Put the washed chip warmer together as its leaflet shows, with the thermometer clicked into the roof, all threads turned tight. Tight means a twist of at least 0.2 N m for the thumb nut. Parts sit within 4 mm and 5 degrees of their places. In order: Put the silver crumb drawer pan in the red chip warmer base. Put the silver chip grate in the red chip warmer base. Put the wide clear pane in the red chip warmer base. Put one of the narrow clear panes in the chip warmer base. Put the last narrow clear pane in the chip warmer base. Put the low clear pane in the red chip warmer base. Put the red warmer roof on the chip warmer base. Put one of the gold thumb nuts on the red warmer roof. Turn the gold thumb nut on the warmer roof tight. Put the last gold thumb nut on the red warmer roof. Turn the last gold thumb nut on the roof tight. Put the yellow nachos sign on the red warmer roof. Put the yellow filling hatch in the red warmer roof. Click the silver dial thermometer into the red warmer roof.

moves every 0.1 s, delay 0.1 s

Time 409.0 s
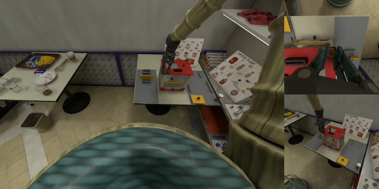C554 R544625404499600500421499562021e563476327

R499501500499555499500
R499501500499555499500
R499501500499555499500e455500498
R499502500499555498500
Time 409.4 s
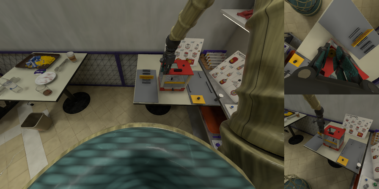C554 R544625404499600500482500598021e546475326

R500502499499555499500
R500502500499555499500e455506499
R500502500499552499500
R500502500500533499500
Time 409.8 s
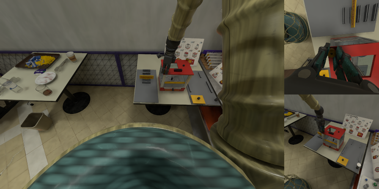C554 R544625404499600500558501581021e527477326

R500502500500512499500
R500500500500495500500
hold
hold
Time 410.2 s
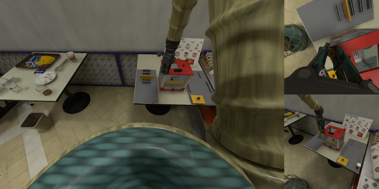C554 R544625404500600500563500578021e525478325

hold
hold
R500500500500510500490
R500500500500520500500e493502500
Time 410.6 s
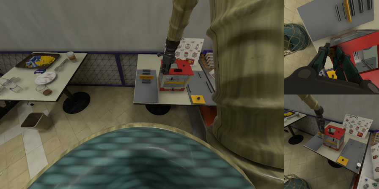C554 R544625404499600500569500572021e524478325

R500500500500516500500
hold
hold
hold
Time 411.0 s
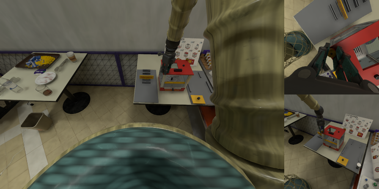C554 R544625404499600500576500565021e524478325

hold
hold
R500500500499508500500e502500501
R500500500499514500500e504500501
R500500500500511500500
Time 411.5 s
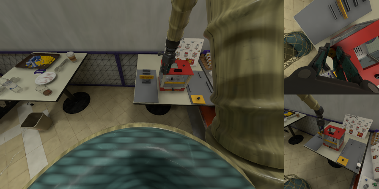C554 R544625404499600500580501560021e525478326

hold
hold
R500500500500502500515
hold
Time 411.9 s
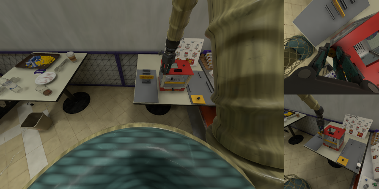C554 R544625404499600500583501555025e525478325

hold
hold
hold
hold
R500485500500500500494
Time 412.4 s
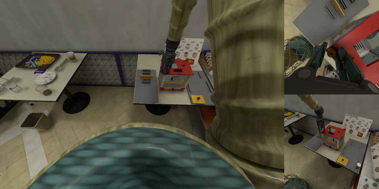C554 R544625404499600500584501554036e524478325

R498472502500498500500
R489474509500492500500
R481487517500486500500
R477500524500483500500
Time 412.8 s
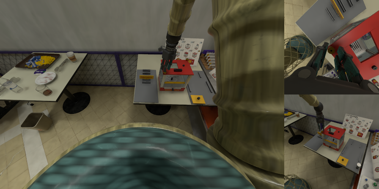C554 R540616408499600500577500563030e523475323

R475509525500482500500
R475514524500481500500e504517519
R475516524500481500500
R475519524500482501500
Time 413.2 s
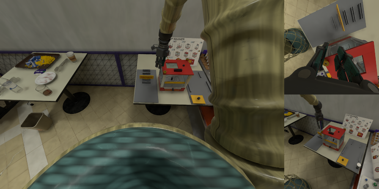C554 R531620417500600500560500580030e524482330

R475521524500482501500
R475523524501481500500
R474526523501481500500
R474529523501481501500
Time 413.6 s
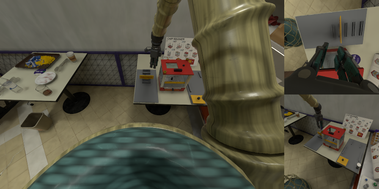C554 R519631429500600499532501595030e523494339

R476533523501482501500
R479536521501484500500
R482537517501487500500
R488534510501492500500
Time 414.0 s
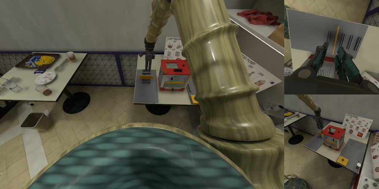C554 R511644437500600499510501599030e522509349

R495529504500496500500
R499516501
R500505500
hold
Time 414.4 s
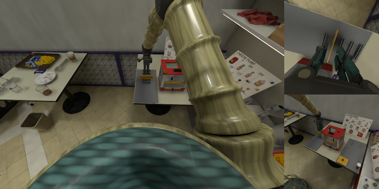C554 R508654439500600499505501600030e521515352

hold
hold
hold
R497513501501500500500
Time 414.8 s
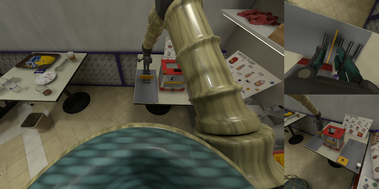C554 R508654439500600499505501600030e521515352

R495527501
R495534501501501500500e500523511
R498530502e501521510
R500521500
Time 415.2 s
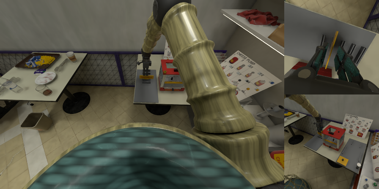C554 R507665440500600500505500600030e521523356

R499514499
R499506500
hold
hold
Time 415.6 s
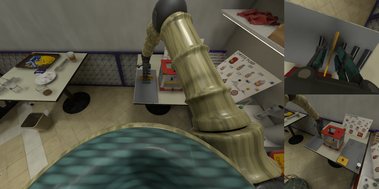C554 R507671440500600501505499600030e520526357

R500499499500500500470
hold
hold
hold
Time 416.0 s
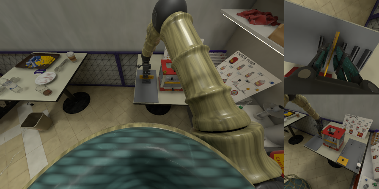C554 R507670440500600501505499600003e520526357

hold
hold
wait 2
R500485500
R500469500
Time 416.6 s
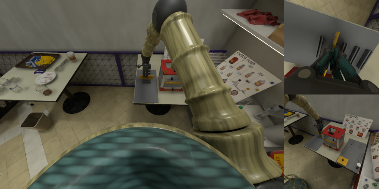C554 R507669440500600501505499600003e520525356

R500454500
R500448499
R501444500
R502445499
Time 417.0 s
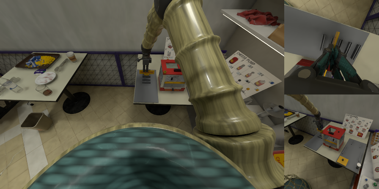C554 R507644440500600501506499600003e520510349

R506445497
R511446494e514465481
R518449491e518465481
R526453489e519466480
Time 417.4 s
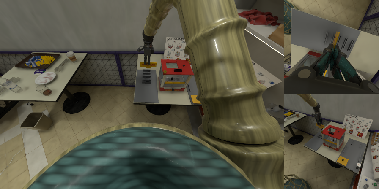C554 R513622437500600501505499600003e525495341

R532458485e520468479
R536462483
R540467481499499500500
R543471480
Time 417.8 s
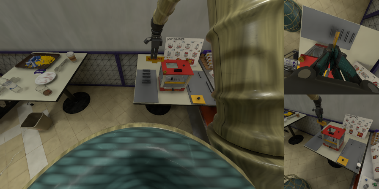C554 R527607430500600501505499600003e534481331

R545476479
R546480479
R548485478
R548490477
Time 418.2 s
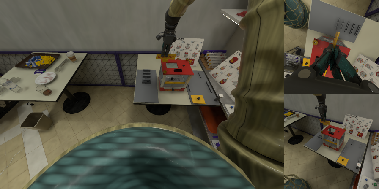C554 R547599420499600501505499600003e546471322

R549495477e532486484
R547501478
R538511482500500500500
R525518488
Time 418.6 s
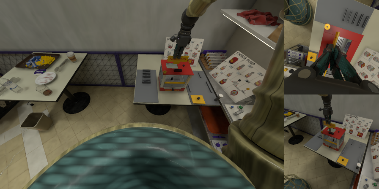C554 R566600411499600501505499600003e558467317

R512517495
R503513499
R500510499
R499508499
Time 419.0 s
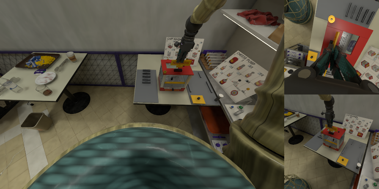C554 R569606409499600500505500600003e561469319

R499505500
hold
hold
hold
hold
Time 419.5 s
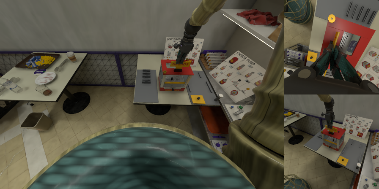C554 R569607409499600500505500600003e560470319

hold
hold
R500502499
R500504499
R499506500500499499500
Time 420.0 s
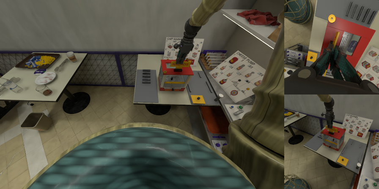C554 R569608409499600500505500600003e561470320

R499506500
R499505500
R500504499
R500503500
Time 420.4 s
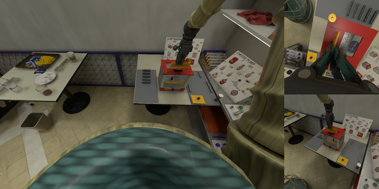C554 R569611409500600500504500600003e560471321

hold
hold
hold
hold
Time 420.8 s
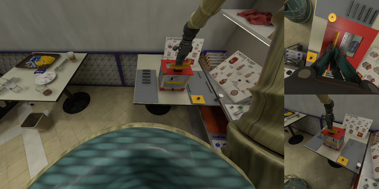C554 R569611409500600500504500600003e560471321

R500503500
R500507500
R500508500
R500506500
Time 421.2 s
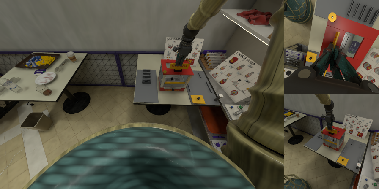C554 R569614409500600500504500600003e560472323

R500503500
hold
hold
R499501500500500499520
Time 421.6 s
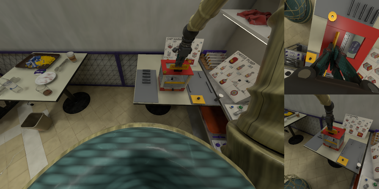C554 R569614409500600500504500600003e560473323

hold
R500501500500500500500
hold
hold
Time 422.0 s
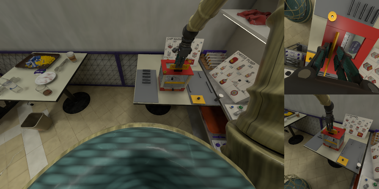C554 R569615409501600500504500600026e560473323

hold
hold
hold
hold
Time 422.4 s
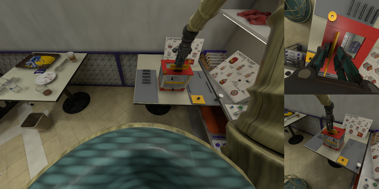C554 R569614409501600500504500600026e560473323

hold
R499484500
R502470498500500500512
R515467490e511483478
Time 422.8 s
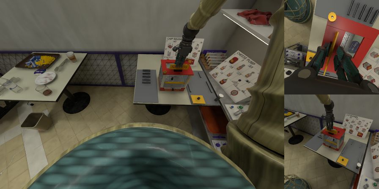C554 R569608409501600500504500600026e559470319

R529476481e521485477
R541493476e526490481
R545508473499501500500e528496487
R545518473
